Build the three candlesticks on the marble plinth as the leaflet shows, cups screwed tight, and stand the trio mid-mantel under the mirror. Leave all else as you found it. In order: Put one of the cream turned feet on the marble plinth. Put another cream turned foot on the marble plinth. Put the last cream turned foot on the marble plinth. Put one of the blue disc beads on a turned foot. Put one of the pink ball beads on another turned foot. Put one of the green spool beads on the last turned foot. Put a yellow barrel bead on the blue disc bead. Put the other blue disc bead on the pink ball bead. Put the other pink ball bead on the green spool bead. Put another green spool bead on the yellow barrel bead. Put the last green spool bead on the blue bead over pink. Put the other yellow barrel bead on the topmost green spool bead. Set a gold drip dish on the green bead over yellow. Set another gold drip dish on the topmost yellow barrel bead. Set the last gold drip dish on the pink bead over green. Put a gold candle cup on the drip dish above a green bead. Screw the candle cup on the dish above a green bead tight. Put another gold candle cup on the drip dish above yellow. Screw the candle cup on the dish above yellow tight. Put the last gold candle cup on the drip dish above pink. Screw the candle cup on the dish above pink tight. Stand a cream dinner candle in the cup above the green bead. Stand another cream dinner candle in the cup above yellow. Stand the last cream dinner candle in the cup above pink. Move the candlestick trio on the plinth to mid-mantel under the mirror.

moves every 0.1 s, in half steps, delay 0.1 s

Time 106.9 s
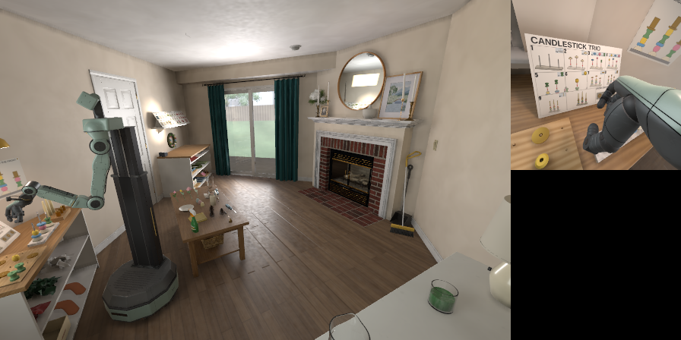C517 R109666547491596473405500531025t522525629i522587630m508552588r487548579e206657598

R524520401
R523526403497496501500
R522532404497494501500
R523536407497494501500
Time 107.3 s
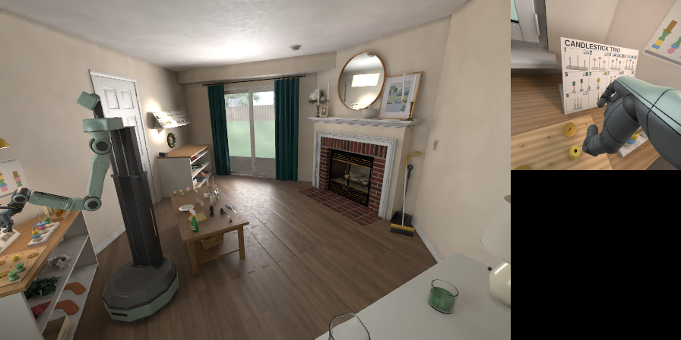C517 R115671525492596472404500528028t522524629i522589630m508552589r487548580e205655591

R522540409497494501500
R522544409
R522546409498496499500
R522544409496494500500
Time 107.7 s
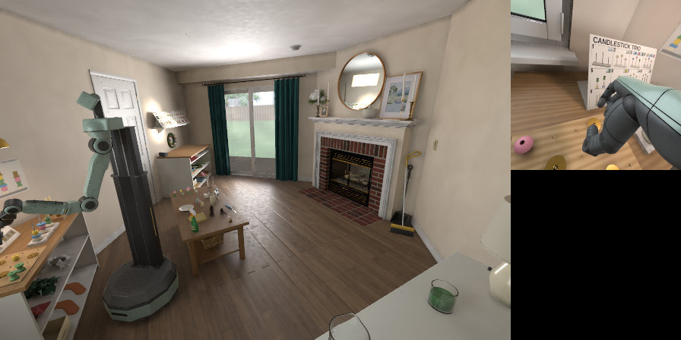C517 R119680504492595471403499524028t522524629i522589630m508552589r487548580e205653582

R521544411
R521546413497496501500
R521544411497494501500
R519544414
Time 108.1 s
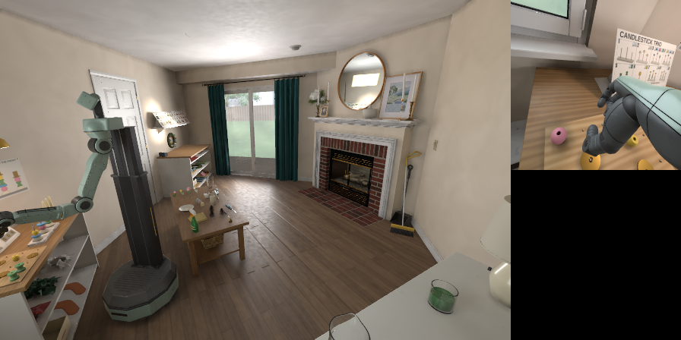C517 R124690484493595469402500521028t522524629i522589630m508552589r487548580e204648572

R517548429497496501500
R511550451
R505542475
R501528494
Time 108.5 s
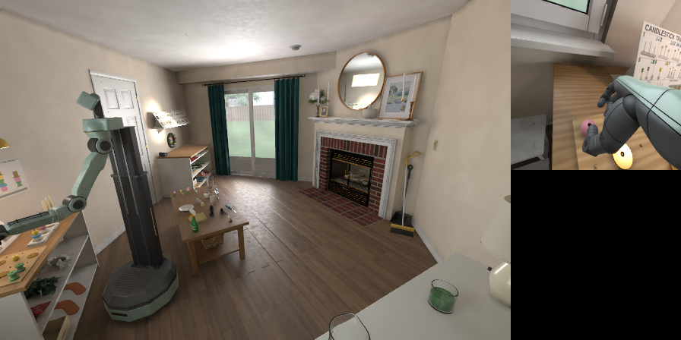C517 R128700468494595468402500518028t522524629i522589630m508552589r487548580e202642561

R499514502
R499504502
hold
hold
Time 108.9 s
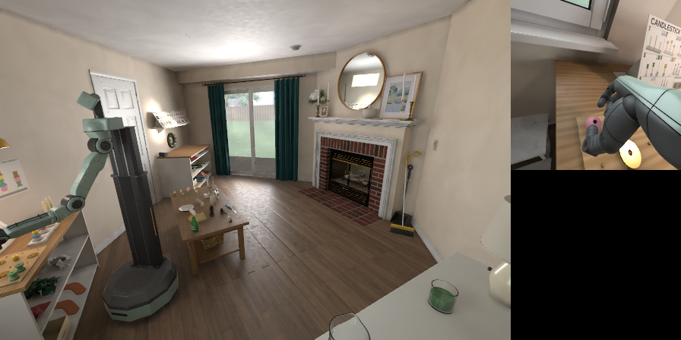C517 R128704467494594468402500518028t522524629i522589630m508552589r487548580e202641560

hold
R500512500
R502524501
R502534501
R502538501
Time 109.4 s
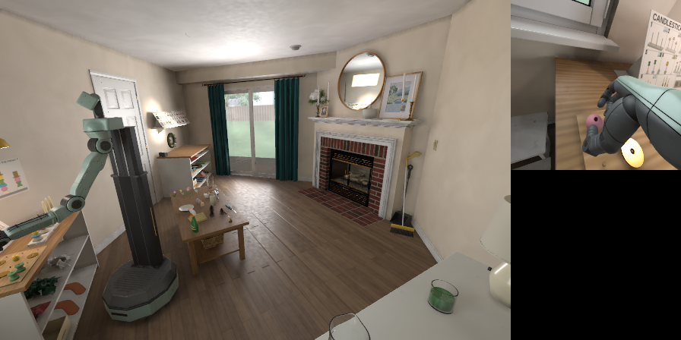C517 R129708467494595468402500518028t522524629i522589630m508552589r487548580e202641560

R499532502
R500520500
R500508500
R500502500
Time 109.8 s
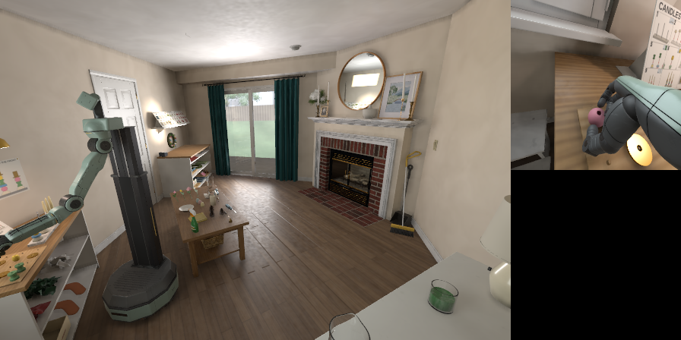C517 R129714468494595468402500518028t522524629i522589630m508552589r487548580e201640559

hold
Rt500504500i500496500
Rt500505500i500495500
Rt500505500i500495500
Rt500503500i501495500
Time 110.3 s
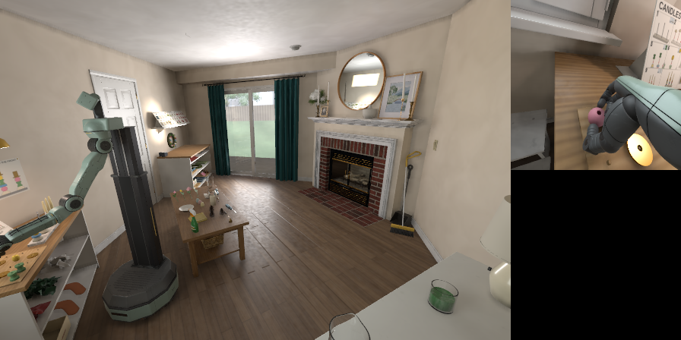C517 R128714468494594468402500518023t522527629i522586630m508552589r487548580e201640559

Rt500502500i501495500
Rt500499500i500498500
Rt500501499i500498499r500500499
Rt501505498i501495498m500500496r500500497
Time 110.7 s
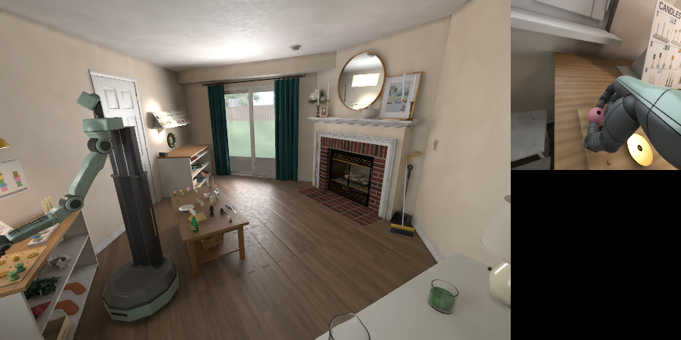C517 R128714468494594468402500518019t522528629i523581631m508552589r487548580e201640559

Rt501508497i501493497r500500496
Rm500500496r500500496
R500496500t500508498i501491497m500500496r500500497
R500488500m500500496r500500497
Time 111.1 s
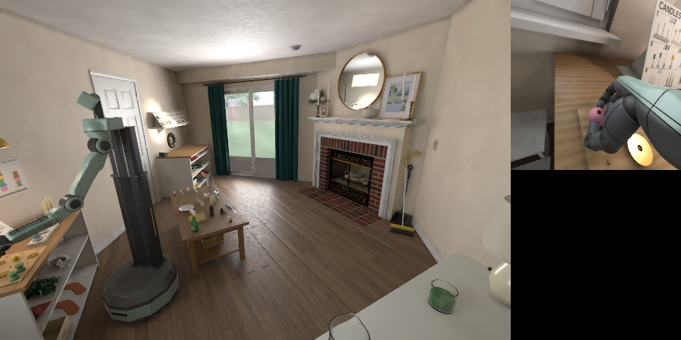C517 R128714468494594468402500518017t523530628i523581630m508552585r487549575e201640559

R500476500m500500496r500501497
R500462500m500500496r500501497
R497450510m500500496r500501497
R494442527
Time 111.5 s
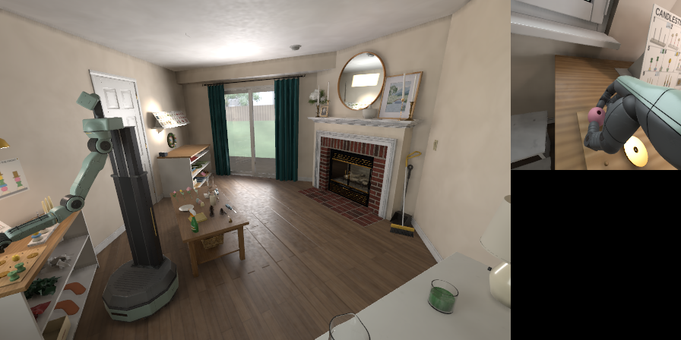C517 R128709468494594468402500518017t522531629i523580630m508553580r487549571e201641560

R487446552501502498500t501508497m500501498r500501497
R477454577500504500500
R473460593500504500500
R472462599500504500500
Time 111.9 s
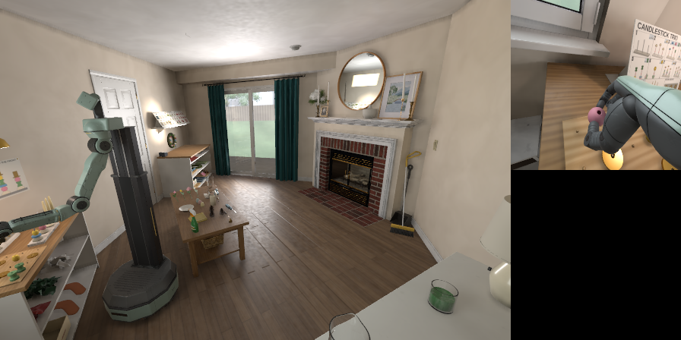C517 R126697478493594468402500519017t523531629i523580630m508553576r487551568e203647569

R472464599501504498500
R472464599503506499500
R470464598502506501500
R471464596500504500500
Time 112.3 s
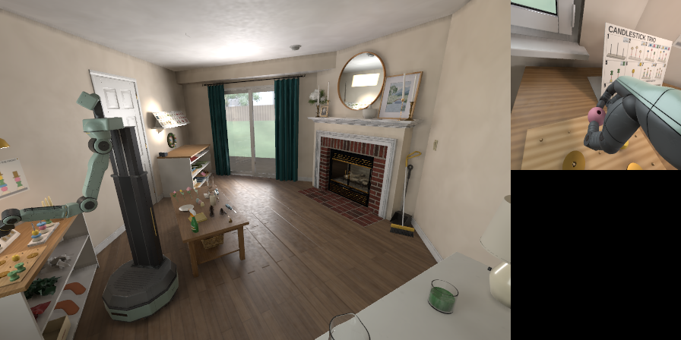C517 R120689500493594468403500522017t523531629i523580630m508554576r487551568e205653582

R472464599500504500500
R472462599503506499500
R473462597503506499500
R473464597
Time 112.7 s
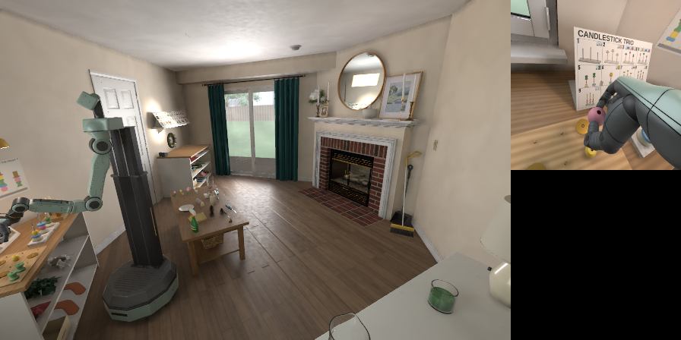C517 R113680521492594468403500526017t523531629i523580630m508554576r487551568e207656592

R473464597500504500500
R472462599500506500500
R470462598502506501500
R471462596502506501500
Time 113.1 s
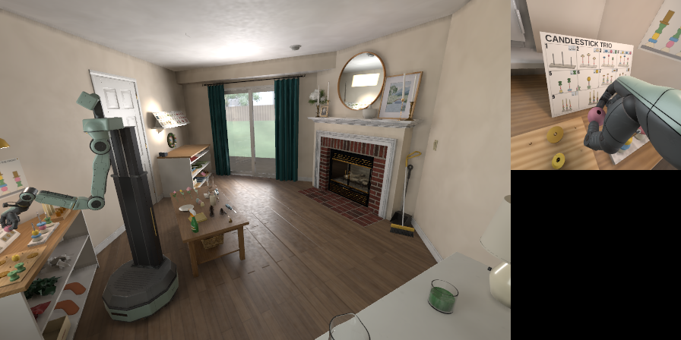C517 R107672543491594468404500529017t523531629i523580630m508554576r487551568e207657599

R474464595
R473466597501504498500
R472472599501506498500
R471480601502506501500
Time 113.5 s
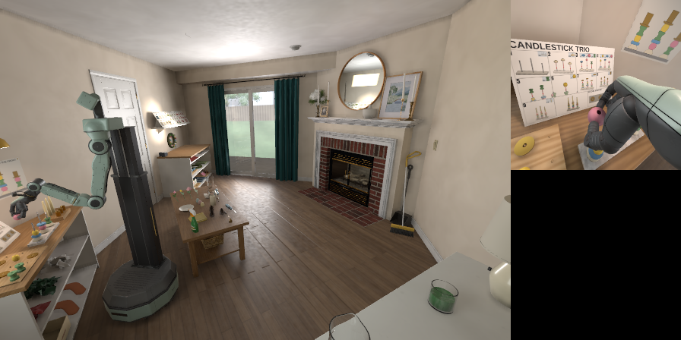C517 R101664564490594469405500532017t523531629i523580630m508554576r487551568e205657604

R470492602502506501500
R471504603502506501500
R472516602
R473528597500504500500
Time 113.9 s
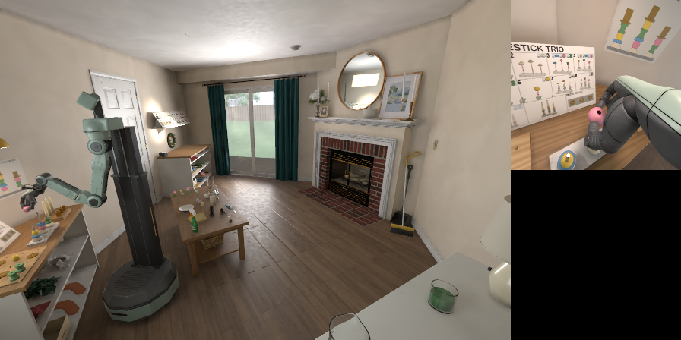C517 R095662587488594469407500536017t523531629i523580630m508554576r487551568e202657609

R474536595502506501500
R474542595502506501500
R478542584502506501500
R482538568
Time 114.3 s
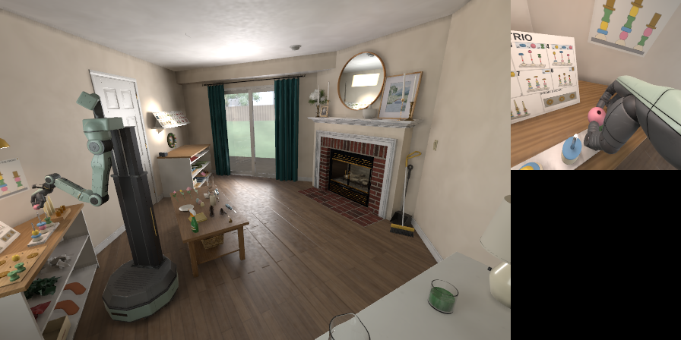C517 R089670608488594470408500538017t523531629i523580630m508554576r487551568e201657615

R489534544
R494530519
R499520506500502500500
R500508500
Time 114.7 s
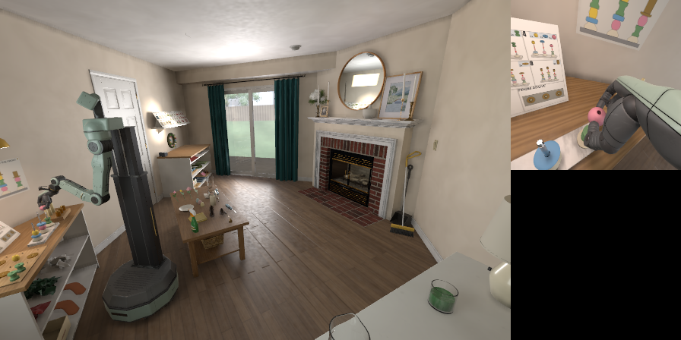C517 R085677619487595470408500540017t523531629i523580630m508554576r487551568e201657618

R500500500502502501500
hold
hold
hold
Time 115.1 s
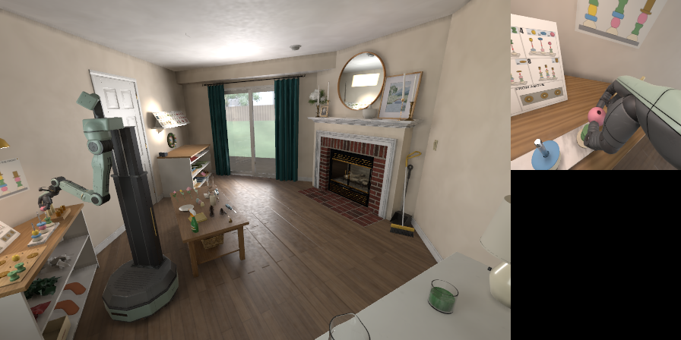C517 R086678619487595470409500541017t523531629i523580630m508554576r487551568e202657617

R501506498502500501500
R502512501
R502512501
R500512500
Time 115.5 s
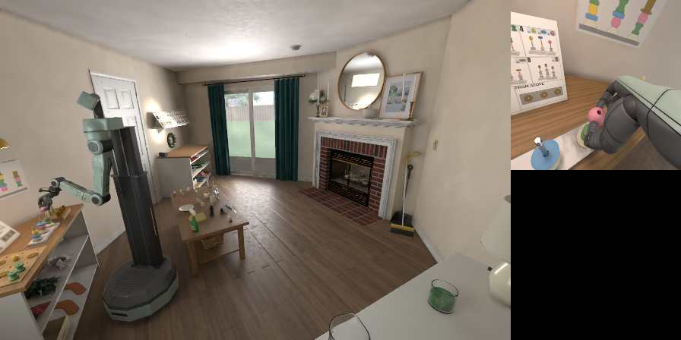C517 R086680619486595471409499541017t523531629i523580630m508554576r487551568e203657617

R500514500
R500518500
R501532498502500501500
R501544498
